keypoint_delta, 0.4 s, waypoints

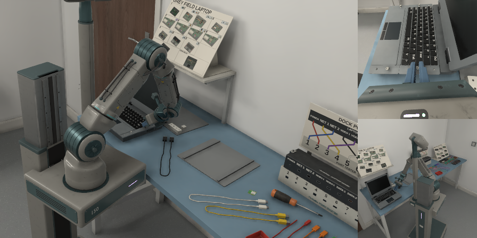R -80 955 1662, -52 69 51, 70 -1 72, 8. Base. Camera 1013, 4 48 87, 100 -8 0

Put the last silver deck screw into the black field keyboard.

R500506500506500505495500494 B500500500
